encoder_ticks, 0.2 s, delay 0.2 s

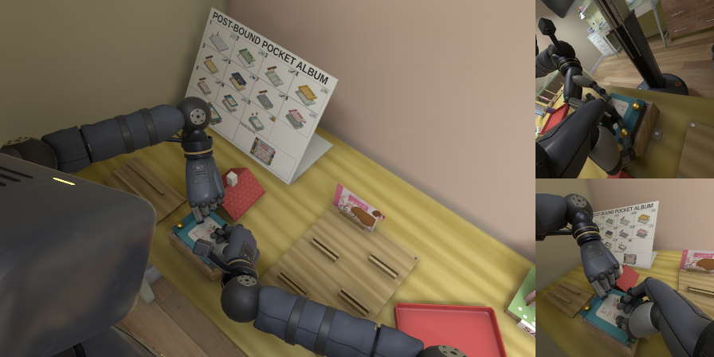R joints 47 24 -97 114 -9 -60 133, 405 103 89, 8 70 -71, 100 -9 1, 8, tips 15 35 124, 23 58 126, 6 59 125, -10 40 66, -21 39 60. L joints 51 34 -62 76 94 -97 -106, 467 178 67, 0 0 -100, 79 62 0, 7, tips 19 -31 107, 18 -61 108, 7 -44 64, -9 -41 57, -22 -41 52. Torso joints 766. Base. Camera 61 -177 896, 54 26 -80, 45 -89 2
2587,2324,943,3345,1945,1364,3557,8,15,35,124,23,58,126,6,59,125,-10,40,66,-21,39,60,2632,2433,1338,2909,3120,950,843,7,19,-31,107,18,-61,108,7,-44,64,-9,-41,57,-22,-41,52,766,0,0,2048

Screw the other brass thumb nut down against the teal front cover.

2585,2324,942,3339,1948,1367,3558,9,15,35,124,23,58,125,6,60,127,-10,40,67,-21,39,60,2536,2542,1408,3048,3113,1191,1194,12,18,-27,107,17,-67,108,7,-43,71,-10,-41,62,-21,-40,56,767,0,0,2048
